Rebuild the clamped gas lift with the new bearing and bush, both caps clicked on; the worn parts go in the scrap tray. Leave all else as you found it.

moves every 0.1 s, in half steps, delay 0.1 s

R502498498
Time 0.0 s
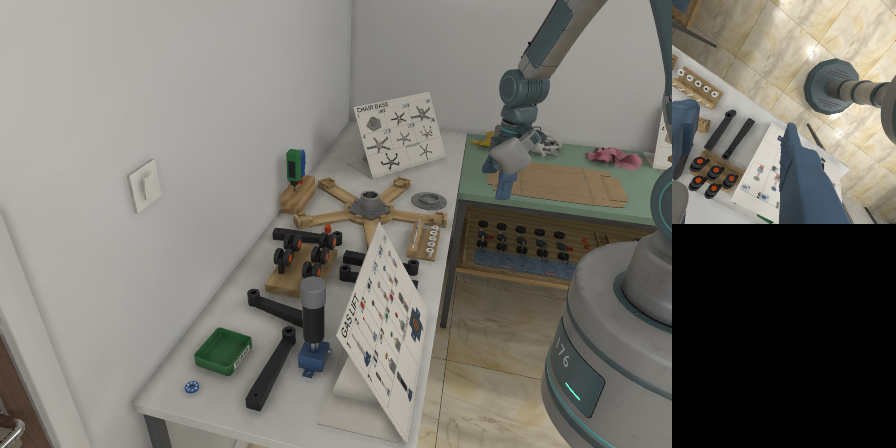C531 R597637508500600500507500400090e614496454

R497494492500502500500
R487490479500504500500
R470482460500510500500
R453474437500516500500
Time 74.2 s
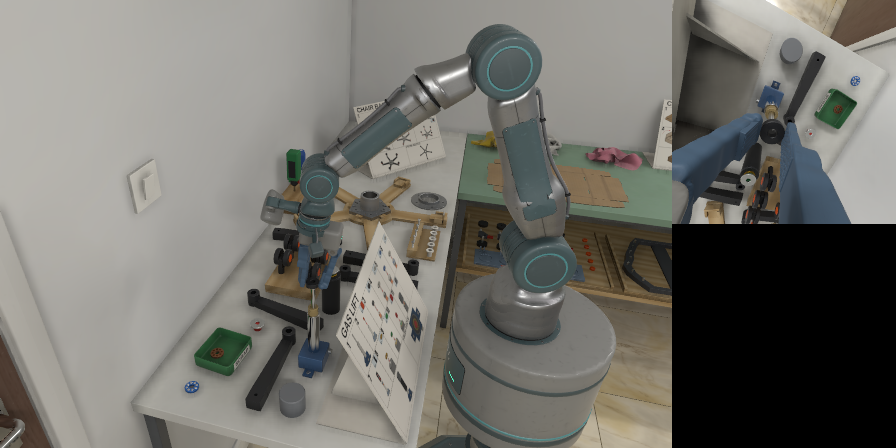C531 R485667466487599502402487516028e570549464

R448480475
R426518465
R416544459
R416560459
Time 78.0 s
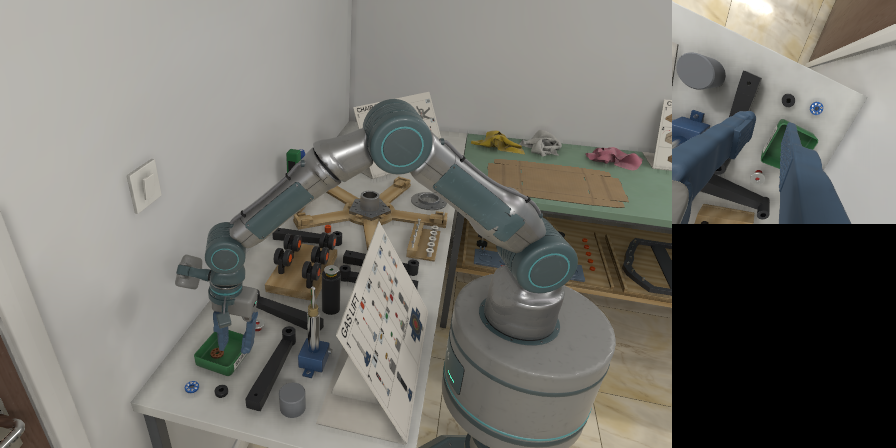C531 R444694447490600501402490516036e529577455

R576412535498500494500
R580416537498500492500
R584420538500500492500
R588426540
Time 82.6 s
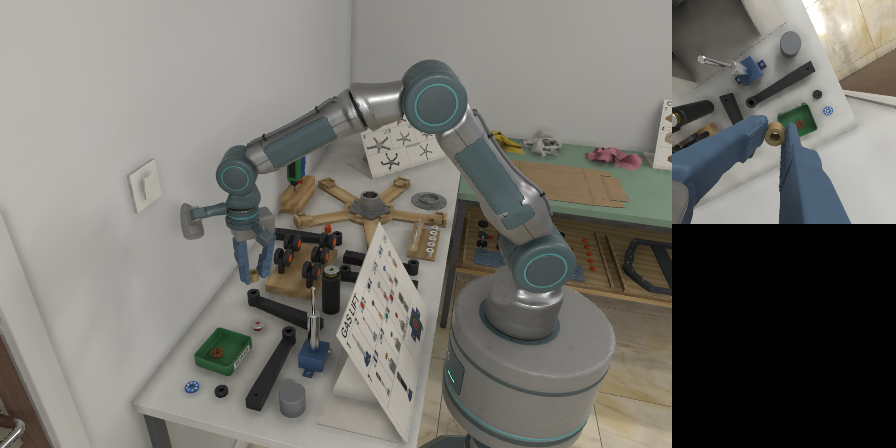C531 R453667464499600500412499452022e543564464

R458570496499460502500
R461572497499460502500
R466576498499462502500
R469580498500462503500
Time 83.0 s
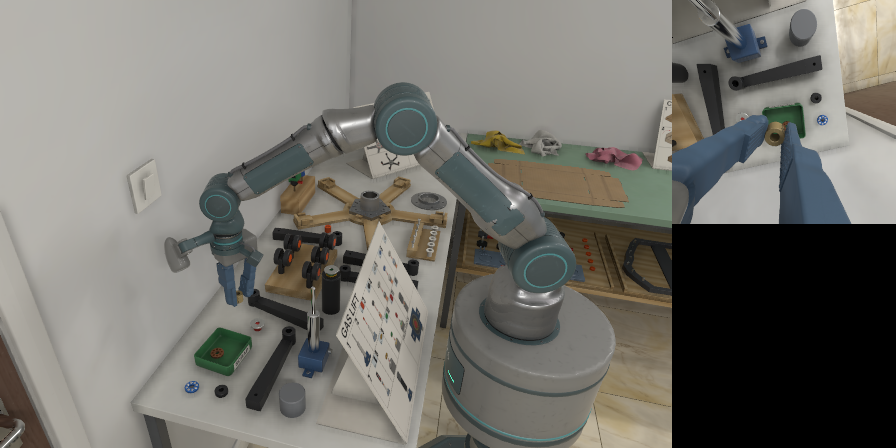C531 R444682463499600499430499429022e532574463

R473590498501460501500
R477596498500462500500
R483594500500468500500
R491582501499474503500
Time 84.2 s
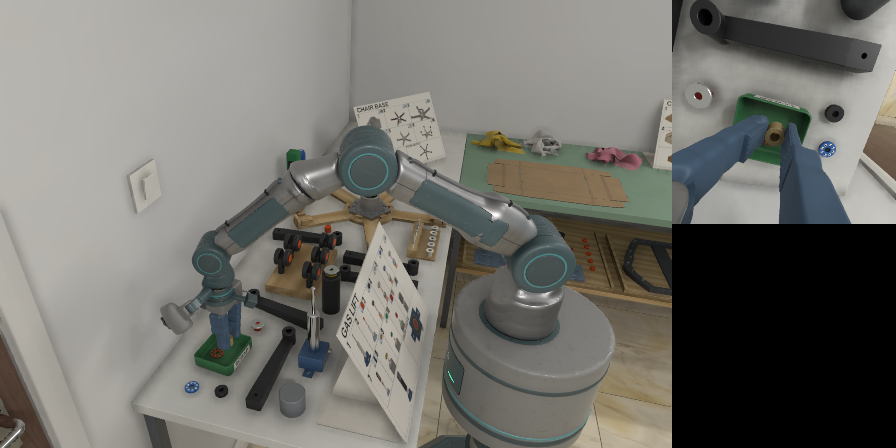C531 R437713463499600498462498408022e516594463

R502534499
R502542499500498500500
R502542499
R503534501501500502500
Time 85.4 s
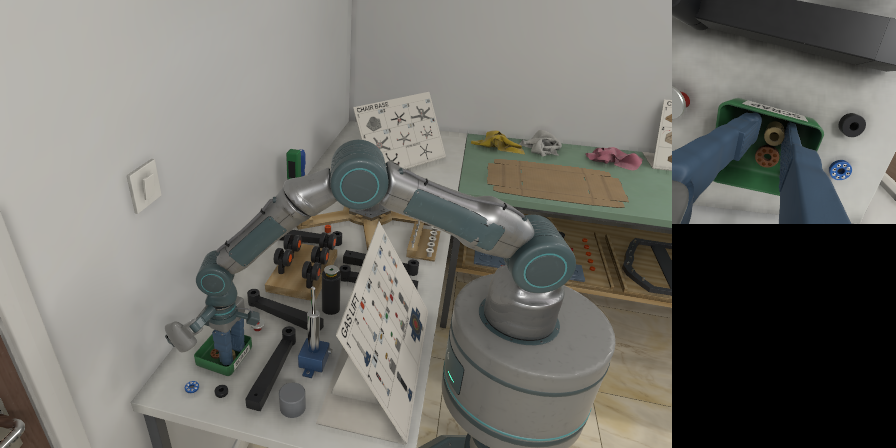C531 R437725463499600499462499407030e513601463

hold
R499482498
R499464498
R502438504
R510422518500504500500
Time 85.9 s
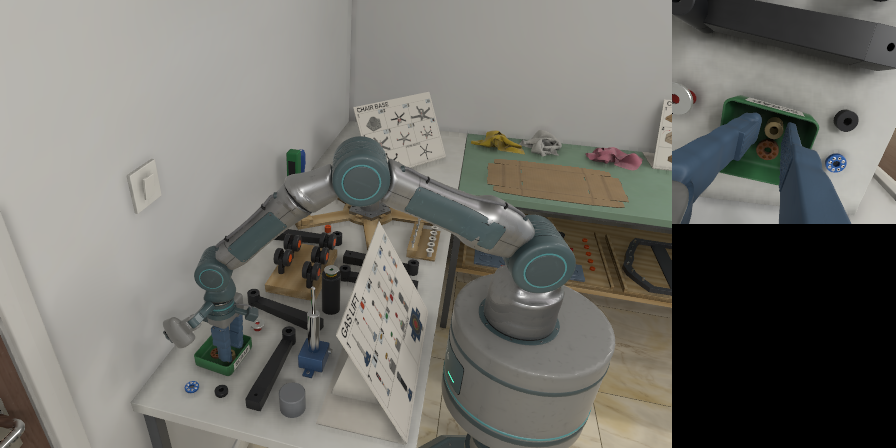C531 R437721462499600499462499407030e514599463

R520418548500508500500
R529428577500512500503
R536444598500514500500
R537454604501516502500
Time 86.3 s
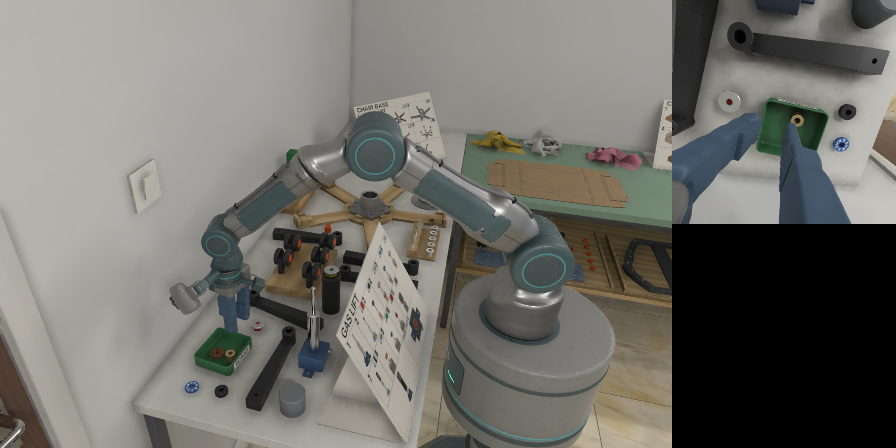C531 R441706474499600499456498410030e520588468

R539462608501516502500
R540468608501518502500
R540474609500520500500
R540476608502520499500
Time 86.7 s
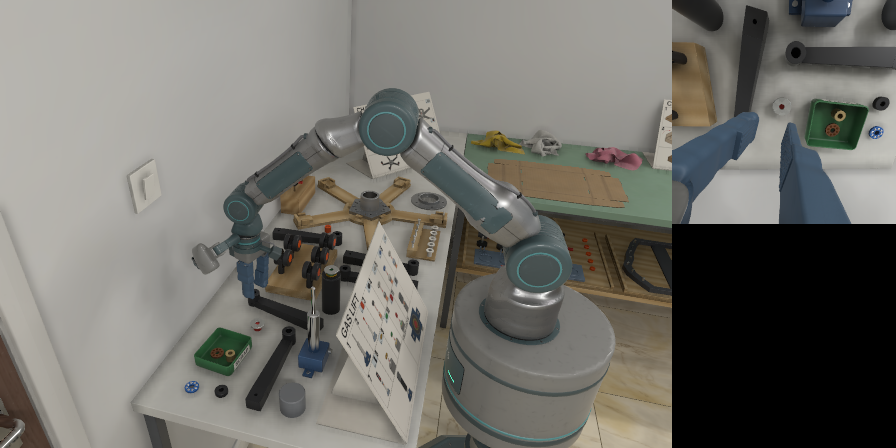C531 R449699496497600499446497416033e527581479

R539478610503522500500
R541482610503522500500
R542484610501522502500
R540486610503522503500
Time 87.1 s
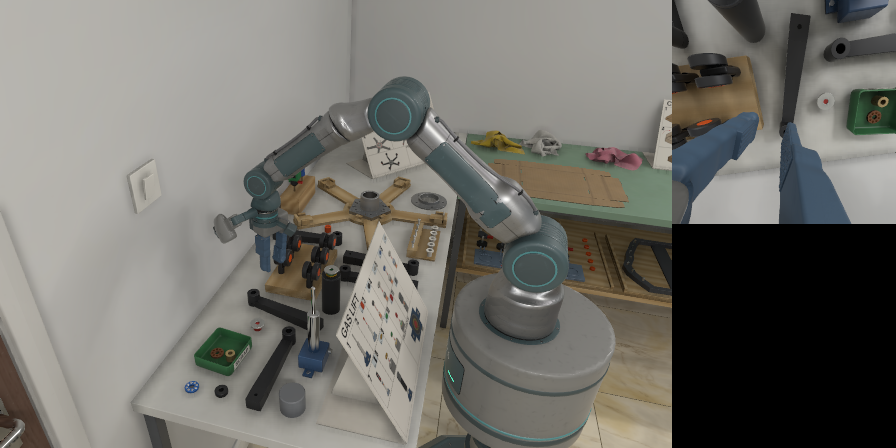C531 R457695519496600500434497425033e533578489

R540488609504524501500
R541490609504524501500
R541492612503524500500
R542494612502524501500
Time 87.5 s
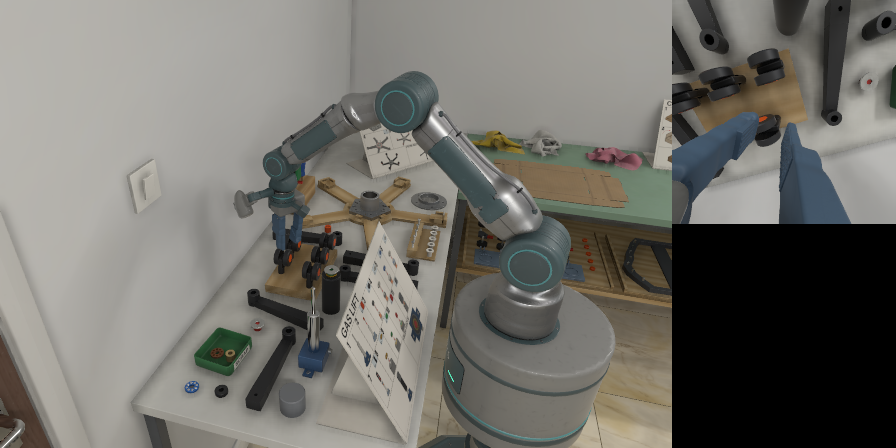C531 R465693542495600502422497437033e538578500

R541500611503524502500
R542502608503522502500
R540502609503522502500
R541506610504522502500
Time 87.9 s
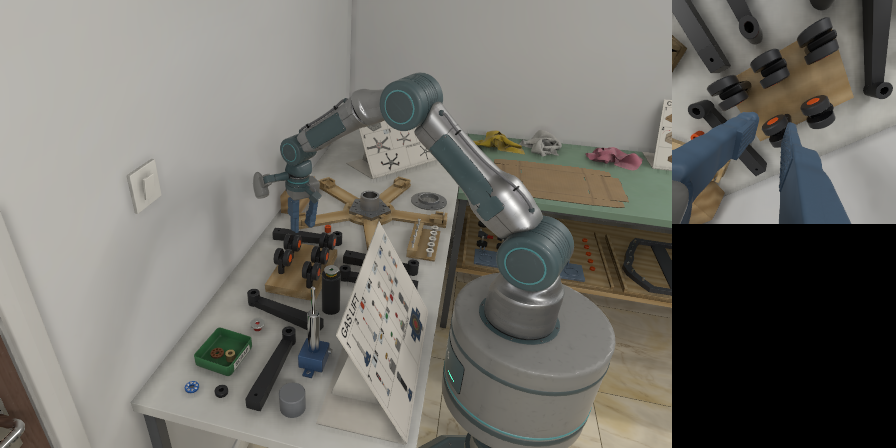C531 R473694565494600503413496451033e541581511

R543510609504520500500
R542514610504520500500
R539520608502520501500
R539528605502518501500
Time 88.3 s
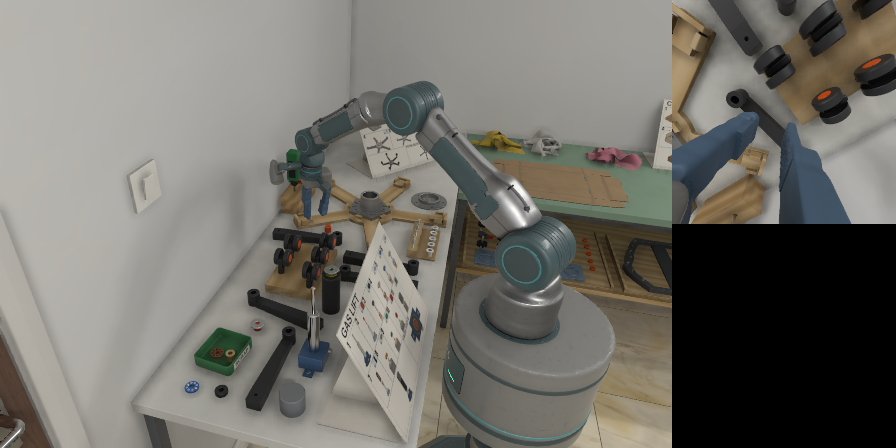C531 R481696588495600505406497465033e544588522

R539538602504516501500
R536546595504514501500
R529556575504512501500
R521560554502510500500
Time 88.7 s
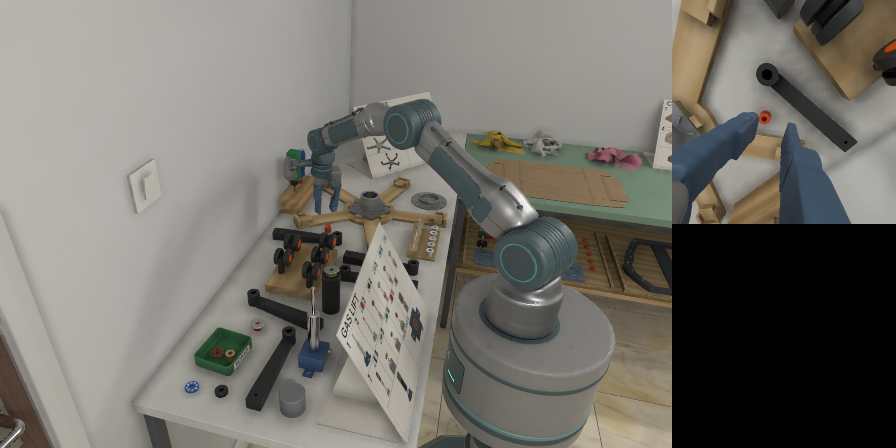C531 R488705609495600506403497475033e546602535

R512548529
R506532511502504500500
R502514500
hold
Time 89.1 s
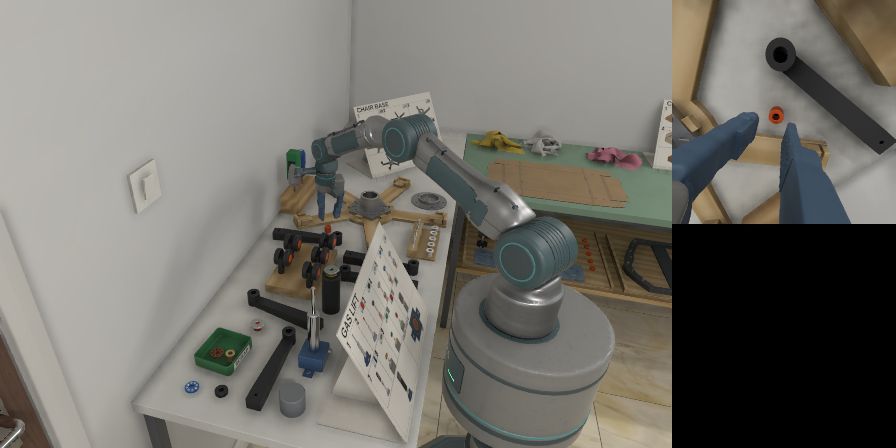C531 R490715615495600507402497480033e547613540

hold
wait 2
R501496496
R501494494
hold
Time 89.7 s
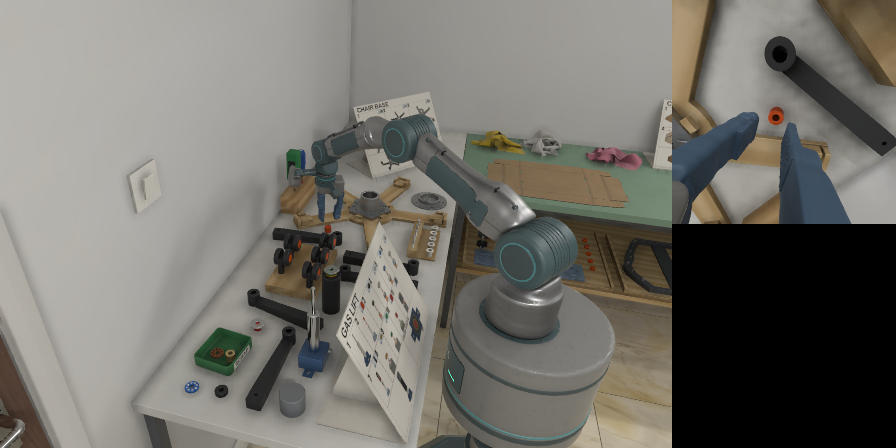C531 R490715615495600507402497480033e546613540

hold
hold
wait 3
R502508498
R502518498
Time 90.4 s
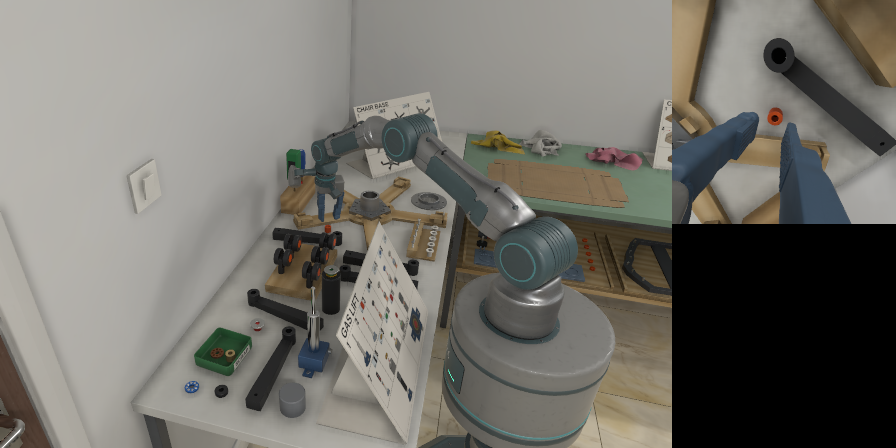C531 R490715614495600507402497480033e546613540

R505530497
R505532497502500502500
R505534497
R504528499
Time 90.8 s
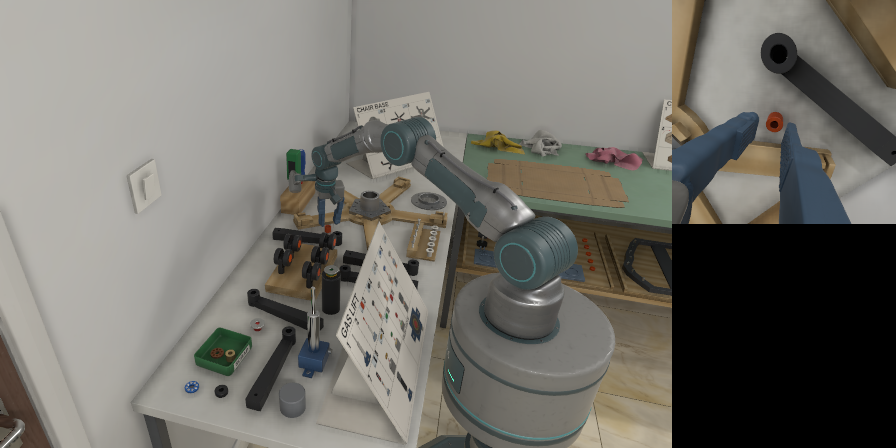C531 R490721614495600508402497480033e546615541

R504520499
R502510498
R502504498
hold
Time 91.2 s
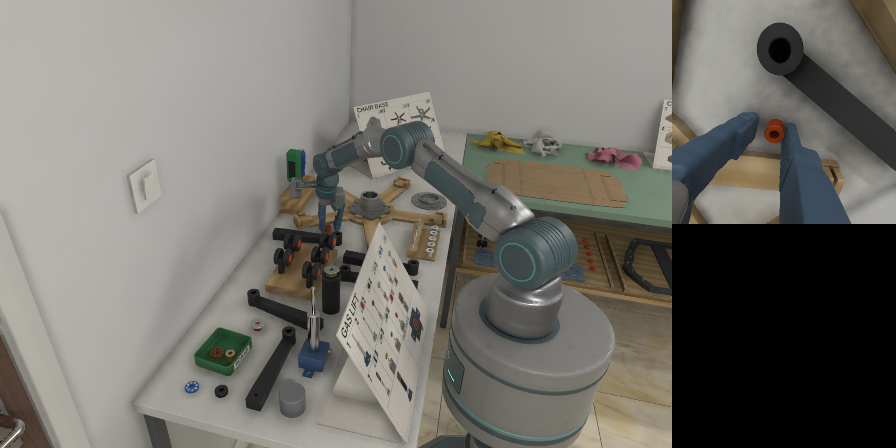C531 R491726614495600508402496480033e546618542

hold
R502496498500500500484
hold
hold
hold
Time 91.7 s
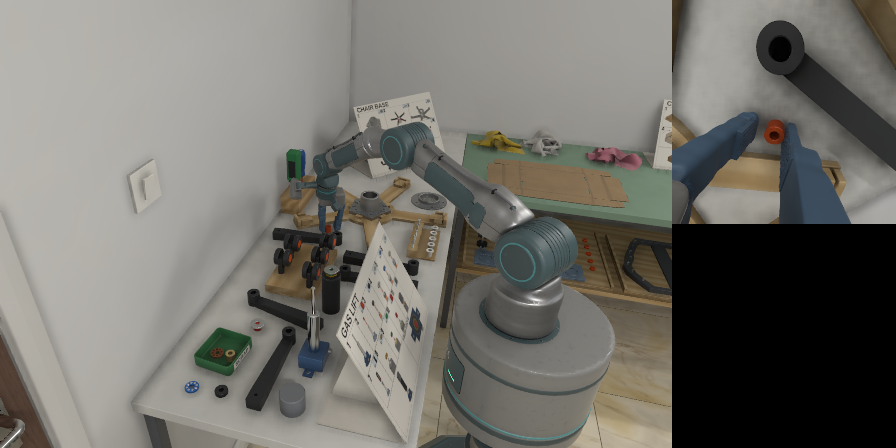C531 R491726615495600508402496480032e546619542

R503496496
hold
R502496498500500500492
hold
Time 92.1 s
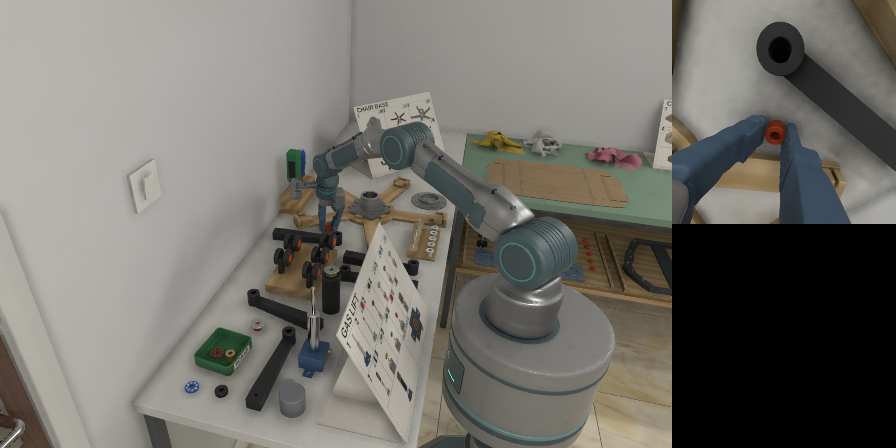C531 R491726614495600508402496480022e546618542

hold
hold
R501480496
R501462494
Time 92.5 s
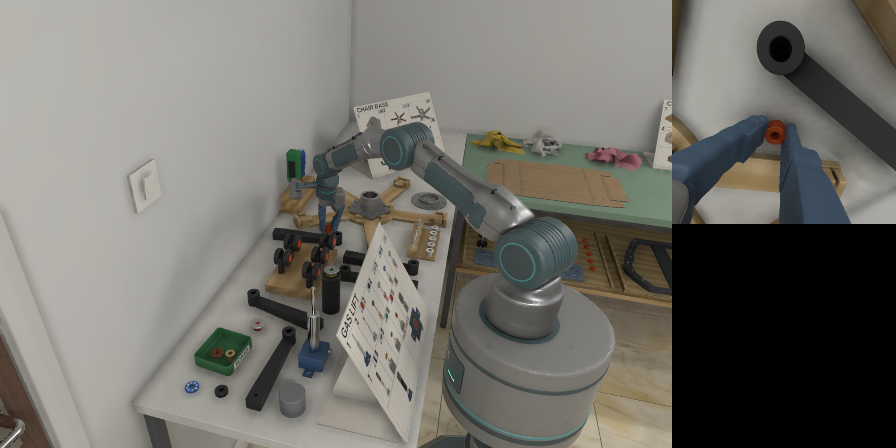C531 R491726615495600508402496480022e546619542

R501432480500502500500
R500416460500504500500
R500406437500504500500
R499414421500504500500
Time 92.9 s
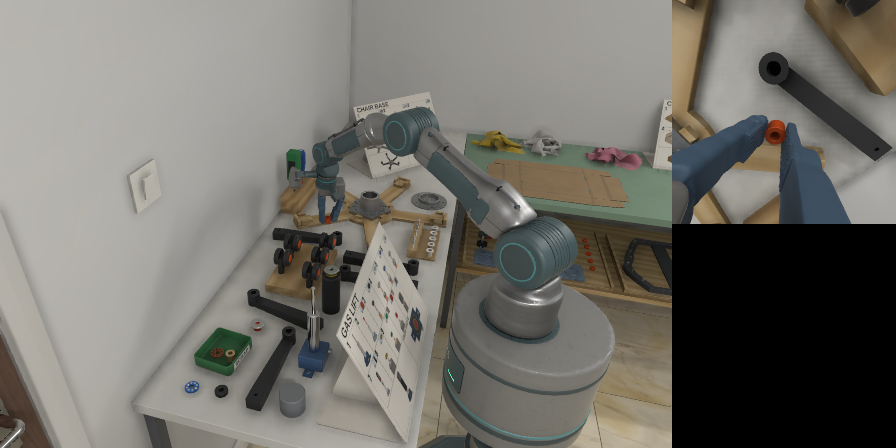C531 R490713609494599508402496482022e547608538

R500422411498506500500
R500430405498506498500
R499436401498508498500
R497440397498508498500
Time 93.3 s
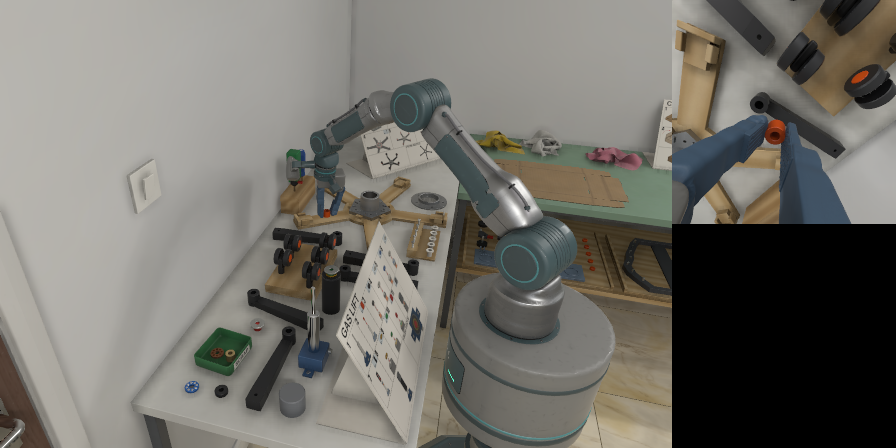C531 R490698591495599509401496485022e549588526

R498444393498508500500
R498448394498508500500
R499450392498508500500
R497452392498508500500
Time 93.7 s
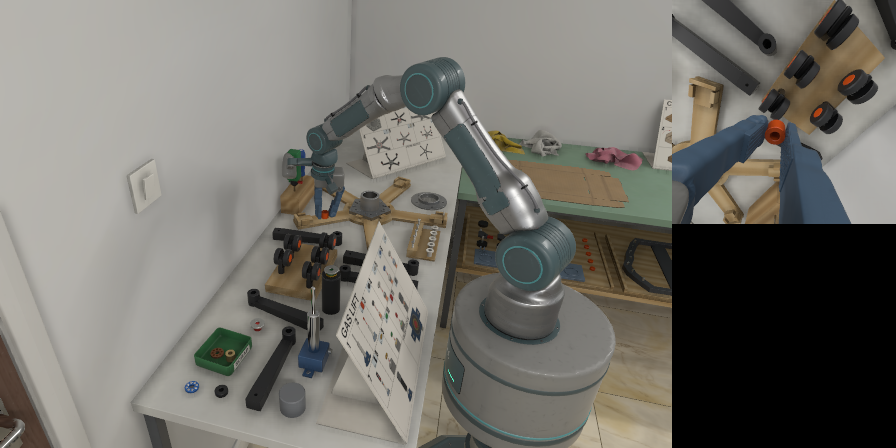C531 R490687570495599509400496491022e552573512

R497454390498508500500
R498458390498510498500
R498460388498510498500
R496462388498510500500
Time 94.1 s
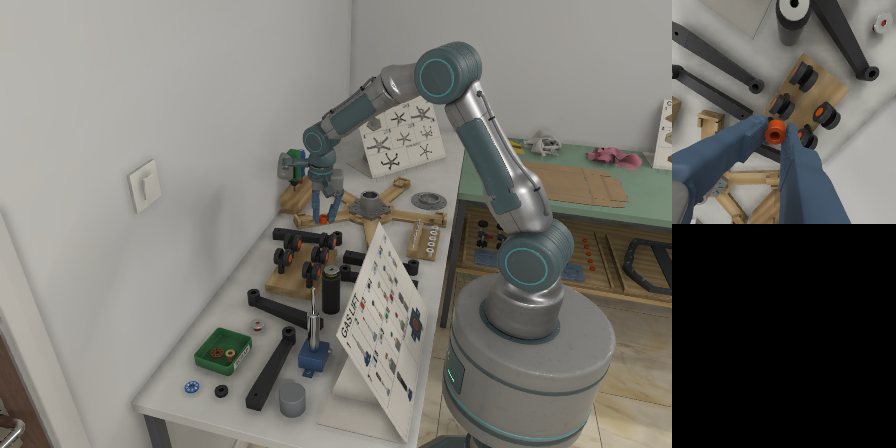C531 R489678548496600509400496498022e556563498

R497462388500508500500
R496464388500508500500
R497466386498508500500
R497468386498508500500
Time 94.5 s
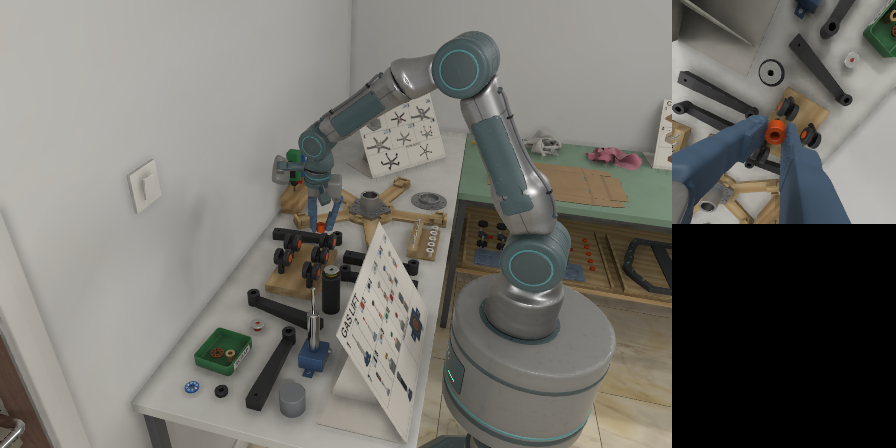C531 R488671525496599510400496504022e561555485

R497470386498508500500
R497474386498508498500
R497476385498508498500
R498478383498506500500
